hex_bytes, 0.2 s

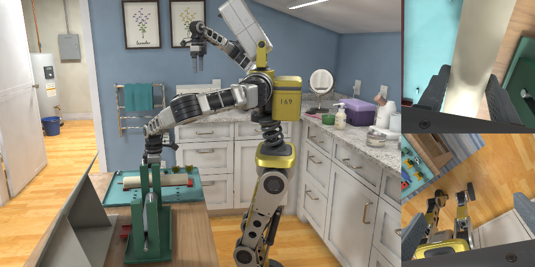R -16 154 1685, 0 100 0, 25 0 97, 110. L -192 544 1194, 0 100 0, 9 0 -100, 44. Base. Camera 635, -1 28 96, 100 2 0

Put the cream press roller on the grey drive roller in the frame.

8008008008008008000007FC7FF6BE800800800AFD800800800
